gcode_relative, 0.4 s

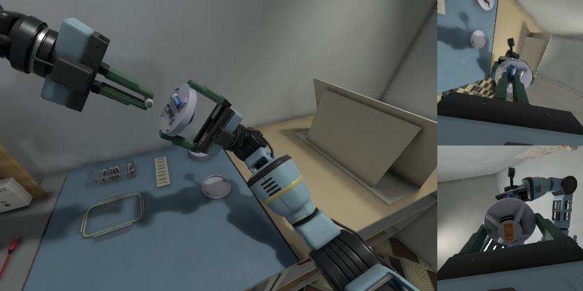R 513 74 321, -32 72 61, -26 56 -79, 99. L 512 135 347, 31 -73 -61, 22 -57 79, 12. Base. Camera 212 0 471, 79 0 -61, 0 -100 0

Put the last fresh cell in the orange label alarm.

T1 G91 G1 X0.0 Y0.0 Z0.0 A0.0 B0.0 C0.0 S88.9
T2 G91 G1 X-15.0 Y-17.3 Z-8.3 A-4.0 B7.1 C-10.6 S0.0
